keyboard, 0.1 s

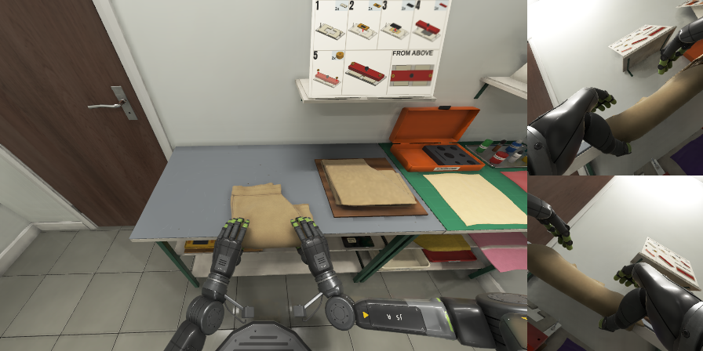R 107 570 303, -29 47 83, -15 -88 44, 82, tips 15 -2 124, 21 94 125, 4 96 125, -12 96 121, -28 97 106. L -66 570 299, 25 47 84, -14 88 -45, 83, tips 15 2 124, 21 -96 126, 4 -96 125, -12 -96 121, -28 -97 106. Base. Head 0 41. Camera 583, 0 70 71, 100 0 0

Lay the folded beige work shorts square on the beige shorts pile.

R> r1 x5 thumb 0 -5 0 index 0 -1 -1 middle 0 -1 0 ring 0 2 0 little -1 4 -2 L> r1 x7 thumb 0 5 -1 index 0 -2 0 ring 0 -1 0
